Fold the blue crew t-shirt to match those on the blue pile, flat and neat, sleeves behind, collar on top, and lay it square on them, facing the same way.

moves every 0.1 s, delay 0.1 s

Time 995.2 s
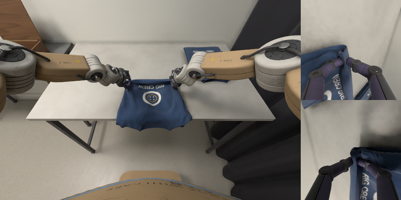C553 R531626382492573568500568427001t500500644i500518644e572541303 L470626382522572566501432573002t500497643i500479645e421543303 E500553

R500501508502500500500 L500502508502499500500e506515498
R500502507e495513498 L500502508502500500500
R500502506502500500500e496514498 L500502507502500500500
R501501506 L500501506
R501500505502500500500 L500500504502500500500
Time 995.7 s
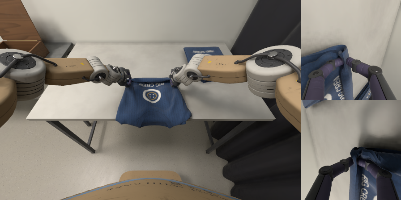C553 R531628387492571570500570429001t500500644i500518644e569546303 L470628388521570568501430571002t500497643i500479645e424548302 E500553

hold
R500499499 L500499499
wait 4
R500498498
L499498498
R500498498
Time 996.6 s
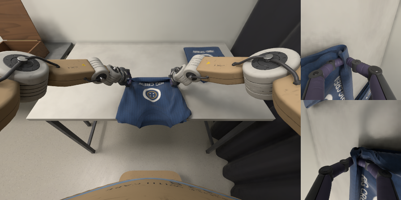C553 R531628388492570571500571430001t500500644i500518644e568548302 L470628389521569569501429570002t500497643i500479645e425549302 E500553

L499498498500500500500
R500498498
L500498499
hold
R500498500t500522484i500465481 L500498500t500481487i500537481
R500497502t500504495i500480493 L500497502t500499497i500522492
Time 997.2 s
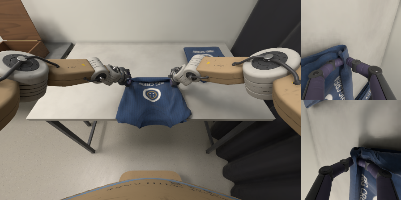C553 R531628388492570571500571430001t500500644i500518644e568547302 L470628389521569569501429570002t500497643i500479645e425549302 E500553

R500496504501500500500t500482501i500500501 L500496504501500500500t500520503i500503500
R501495505502500500500t500476502i500509502 L500495505502500500500t500527503i500494502
R501495505502500500500t500477502i500513503 L500495505502500500500t500526502i500490502
R501495505502500500500t500488501i500510502 L500496504502500500500t500513501
R500496503t500497500i500503501 L500497502t500503500i500497500
